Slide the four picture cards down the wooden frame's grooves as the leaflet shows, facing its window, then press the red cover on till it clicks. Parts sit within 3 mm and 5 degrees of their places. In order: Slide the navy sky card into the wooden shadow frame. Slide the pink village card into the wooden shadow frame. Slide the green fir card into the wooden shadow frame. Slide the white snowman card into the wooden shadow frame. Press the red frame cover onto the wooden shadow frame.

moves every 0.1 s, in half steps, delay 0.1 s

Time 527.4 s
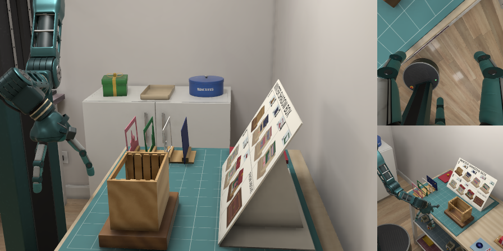C517 R417610500503600492405500470148t500416653i573542653m427542653e394557566

hold
R510494507t500506500i495497500m505497500
R525486521497504500500t500512500i490494500m510494500
R540478533493506499500t500511500i490494500m510494500
R552474541492506500500t500509500i491495500m509495500
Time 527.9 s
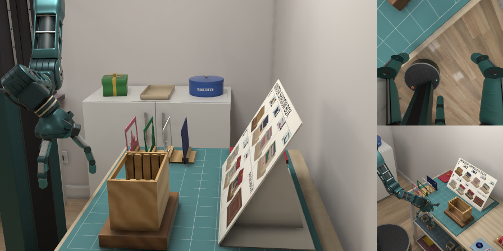C517 R422607504503599489404500472130t500427653i564537653m436537653e396560570

R558470544492508500500t500506500i491495500m509495500
R559470545493508499500t500505500i491495500m509495500
R559470545491508497500t500505500i491495500m509495500
R559470545490508499500t500507500i491495500m509495500
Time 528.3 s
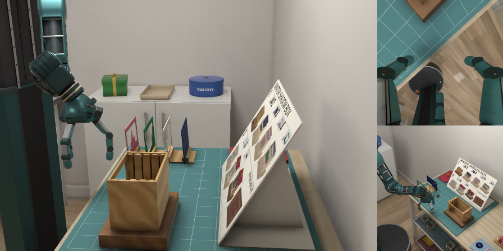C517 R435600513502598482402498478110t500434653i553531653m447531653e400565580

R558470547492508500500t500508500i491495500m509495500
R559468545493508499500t500508500i490494500m510494500
R559470545493508499500t500508500i490494500m510494500
R559472545491508497500t500508500i490494500m510494500
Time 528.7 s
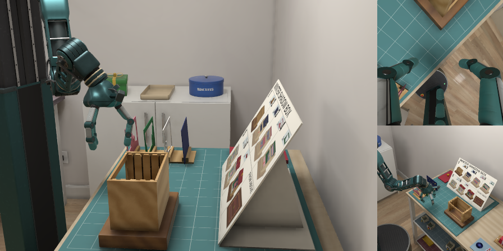C517 R447593523501597476401497484086t500444653i542524653m458524653e404567587

R558472547490506499500t500508500i490494500m510494500
R558472547492508500500t500509500i489494500m511494500
R559474548493508499500t500512500i489494500m511494500
R561476550491508497500t500512500i489493500m511493500
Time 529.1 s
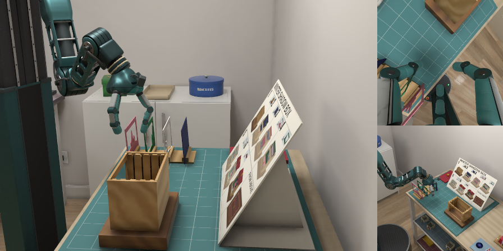C517 R460587533500595470400497491060t500455653i530517653m470517653e409568593

R559480551490508499500t500513500i495497500m505497500
R558482552492508500500t500513499i494497499m506497499
R558482555493506499500t500510499i498499499m502499499
R558484555491506497500t500510497i485491494m515491494
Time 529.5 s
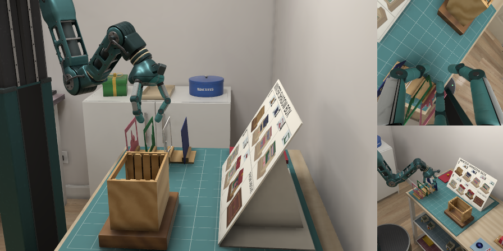C517 R475583546498593463400497497036t500472652i522513652m478513652e414568597

R556488557491508497500t500502500i498499500m502499500
R556492557491508497500t500503499i497498499m503498499
R556494557491508497500t500515495i485492492m515492492
R555498558490508499500t500500501i504502502m496502502
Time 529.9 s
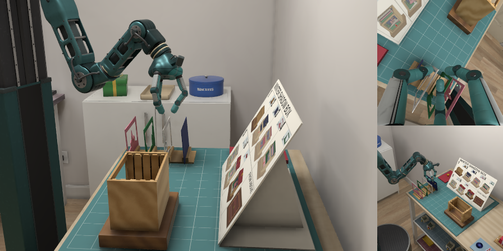C517 R487581558497590457400499504011t500482649i510506648m490506648e420567603

R549508558490508499500t500502500i498499500m502499500
R544522556491506497500t500492503i511507505m489507505
R531534546493504499500
R515542534496502499500
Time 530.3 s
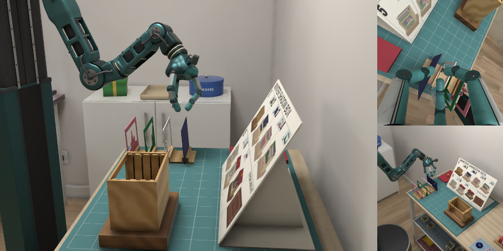C517 R495585568495587451400499508027t500476652i518511652m482511652e423566609

R505538518497502500500t500499501
R500526508
R500512503
R500504500
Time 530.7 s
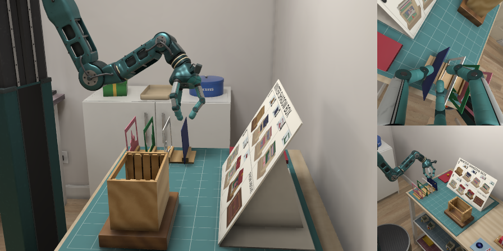C517 R496591571495587450400499509032t500475653i521512652m479512652e421567611

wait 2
R500502500t500501500
R497514497500500497500t500505500i496498500m504498500
R496526493t500505500
R497530494t500505500i496498500m504498500
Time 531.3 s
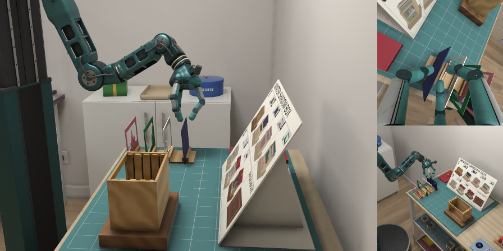C517 R495593570496587450400500509028t500478653i519511652m481511652e419568611

R500528497t500505500i496498500m504498500
R504516498t500505500i496498500m504498500
R508504500t500505500i496498500m504498500
R511500500t500505500i496498500m504498500
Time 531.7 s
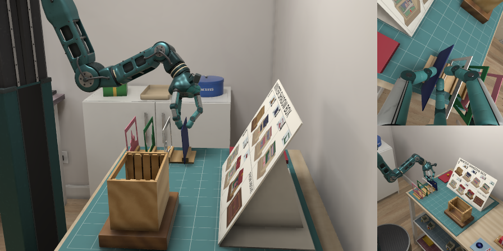C517 R496598569496587450400500509015t500485653i514508652m486508652e419568611

R511500500t500505500i496498500m504498500
Rt500505500i496497500m504497500
R503500500t500505500i496497500m504497500
Rt500501500i495497500m505497500
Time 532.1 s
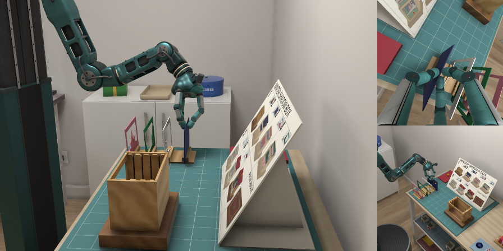C517 R498598569496587450400500509007t500490653i511506653m489506653e420568610

Rt500500499i500500499m505497499
R500496500m506496499
R500490500t500517492i483490489m517490489
R500478500t500530482i468481474m531482472
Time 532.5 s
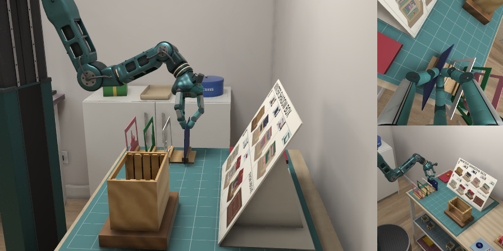C517 R498597569496587450400501509002t500490653i508504651m493504653e421568610

R500470500t500538471i460477459m539477455
R500466500i463478461m538478457
R500466500i463479460
R500472500
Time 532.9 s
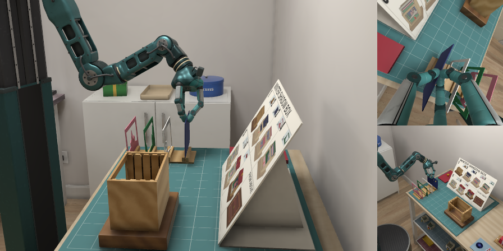C517 R498591569496587450400501509000t500491653i505503650m495503652e423567610

R500482500
R500492500
Rt500536472
hold
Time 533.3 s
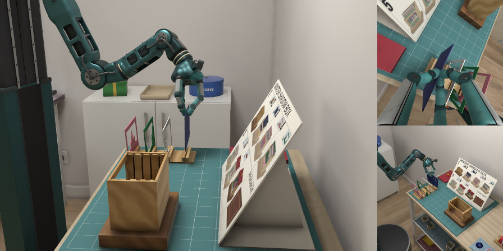C517 R498588569496587450400501509000t500491653i505503650m495503652e424566610

hold
R498480490
R497462477
R492450456
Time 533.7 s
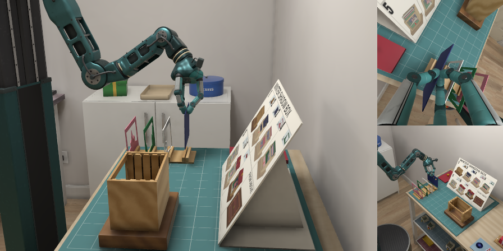C517 R497584567496587450400501509000t500491653i505503650m495503652e425566609

R489446437499500501500
R487448418
R485452408
R486458404
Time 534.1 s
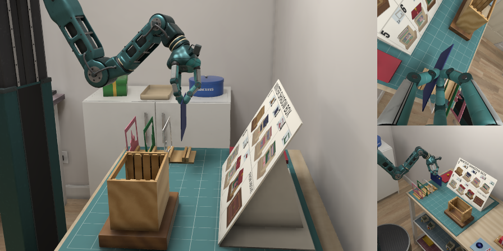C517 R494573551496586450400500509000t500491653i505503650m495503652e430562600

R485460403
R485462403497500500500
R485464403
R484466401
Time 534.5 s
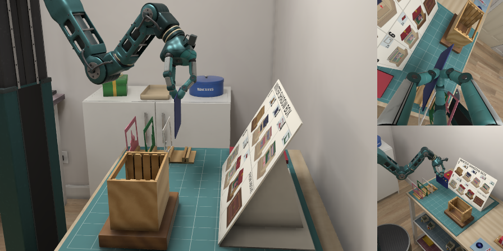C517 R491564530496586449400500509000t500491653i505503650m495503652e433557588

R484468401
R485470400
R484472399
R484478399
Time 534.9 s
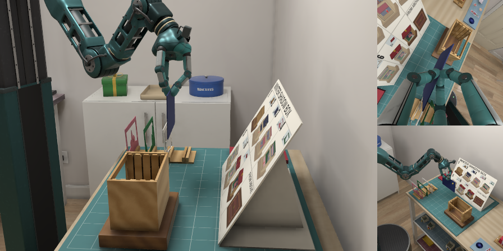C517 R487557505495586449400500509000t500491653i505503650m495503652e434549574

R484484399499502499500
R484490399
R485494397
R485502400
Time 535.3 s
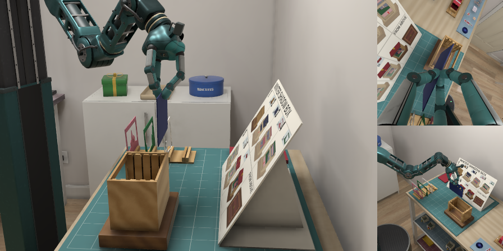C517 R483556482495586449401500510000t500491653i505503650m495503652e433538561

R485510408501498499500
R489522431
R493528455499500499500
R497524477
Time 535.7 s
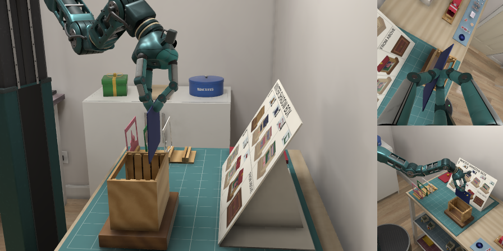C517 R481561469495586450400500510000t500491653i505503650m495503652e431529553

R500516492
R501508499
hold
hold
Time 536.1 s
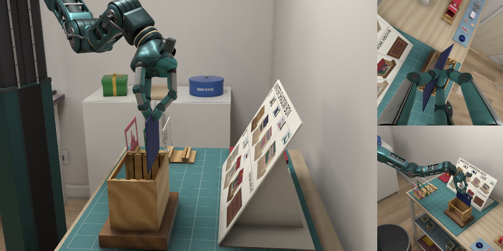C517 R481562468496586449400501510000t500491653i505503650m495503652e431529553

R500506500
R499512501
R500520503
R501524501
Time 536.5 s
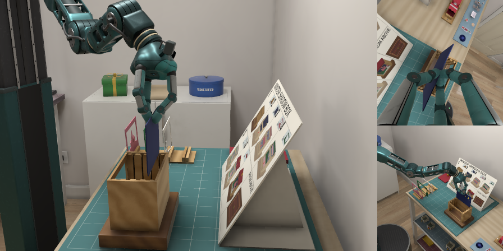C517 R481564468496586449400501510000t500491653i505503650m495503652e431530553

R501534501
R499542501
R500552500
R500556500500500500500
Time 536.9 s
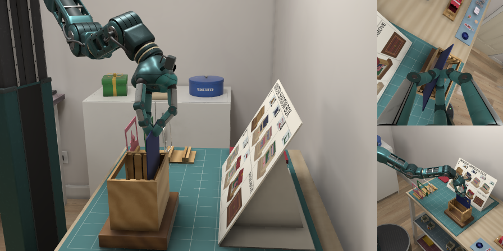C517 R481575468495586449400500510000t500491653i505503650m495503652e430532554

R500560500
R500556500
R500546500
R500534500
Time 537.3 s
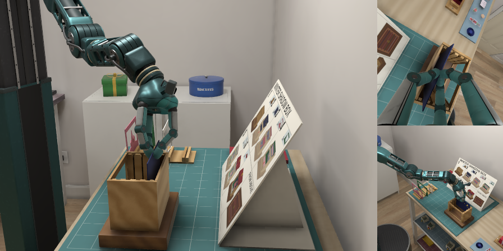C517 R481586468495586450400500510000t500491653i505503650m495503652e430533554

R501520501
R501508501
hold
hold
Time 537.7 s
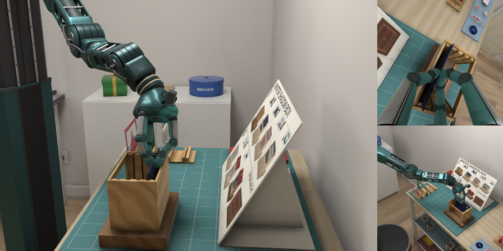C517 R481588468495586449400500510000t500491653i505503650m495503652e430532554

R500500500t500529480i470483472m531482470
R500498500t500510495i488493493m512493492
Rt500499500i501500500m499500500
R500496500t500499500
R500496500t500499499i501501499m499501499
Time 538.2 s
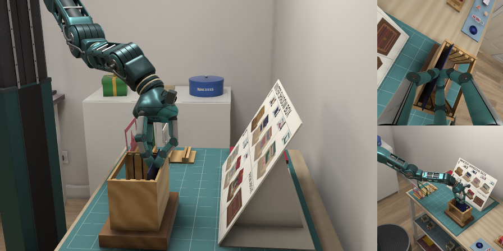C517 R481588468495586449400500510002t500489653i507504651m493504653e430533554

R501496501t500499499i501501499m499501499
R501494501t500496499i505503500m495503499
R500490500t500489499i512507501m490506500
R500484500t500487500i517510502m485508501
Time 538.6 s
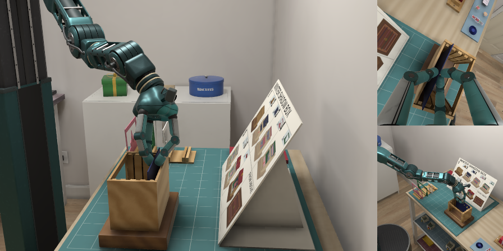C517 R481586468496586449400500510013t500484652i512507651m488507651e430533555

R500478500t500492500i510506502m490506501
R500472500i504502501
R500464503m499500500
R495458517
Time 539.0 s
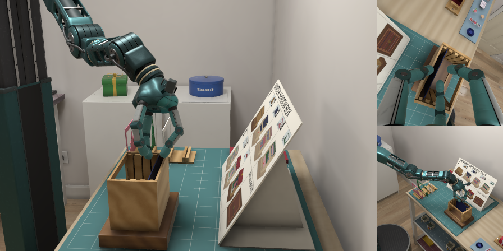C517 R481580468496586449400501510033t500475652i521512652m479512652e430533555

R491458536
R483468561501500501500
R478480584
R473494598503500500500
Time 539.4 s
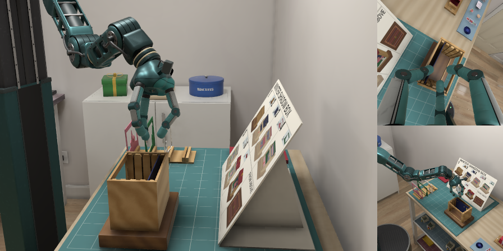C517 R477573483496586450400501509033t500475652i521512652m479512652e427545563

R473502601
R473508601
R474510602504502501500
R471512603
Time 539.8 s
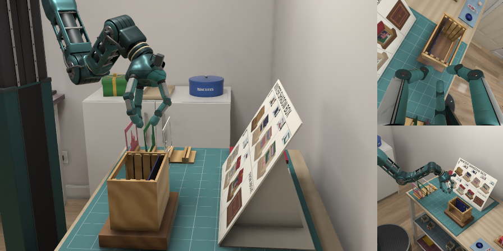C517 R471574506496587451400501510033t500475652i521512652m479512652e421558577

R474512602
R474514602503500503500
R473514601
R473514601503500500500
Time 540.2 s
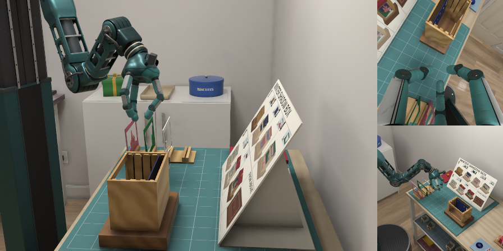C517 R465577528496588452400500509033t500475652i521512652m479512652e414566592

R474516602503500500500
R473516601
R473516601504500501500
R473520601
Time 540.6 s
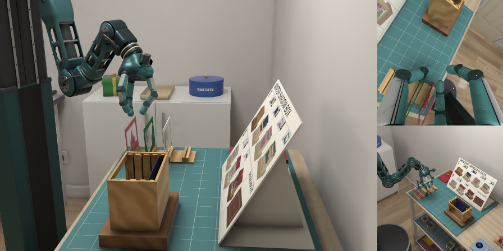C517 R460580550496589454400501509033t500475652i521512652m479512652e404571605

R475524598
R477530594
R479534583503500500500
R483538561
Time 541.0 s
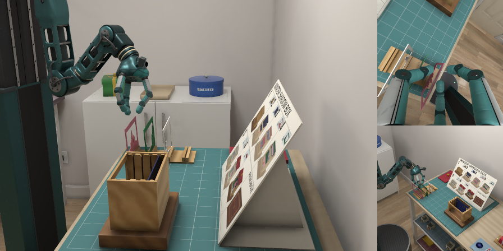C517 R455587569496589454400501509033t500475652i521512652m479512652e390573616

R490538540
R496530521
R500518508
R500510503
